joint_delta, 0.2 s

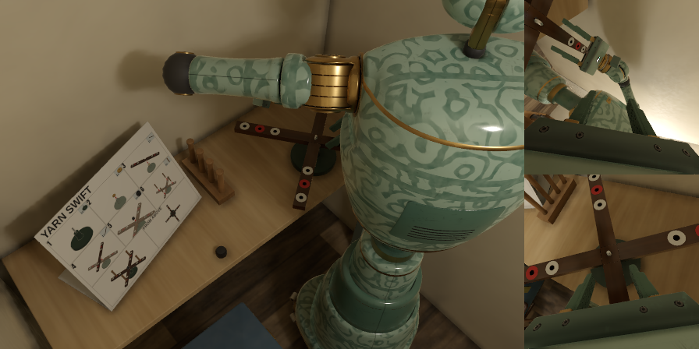R joints 38 1 -84 76 -153 55 -19, 323 171 122, 9 57 -82, 98 -19 -2, 62. L joints 54 78 -95 94 -33 82 -45, 300 282 318, -6 -98 -18, 30 -19 93, 56. Torso joints 524. Base. Camera -690 325 1261, 60 4 -80, 7 -100 0

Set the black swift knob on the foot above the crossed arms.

R502512516539529531517500 L491561492569502380567500
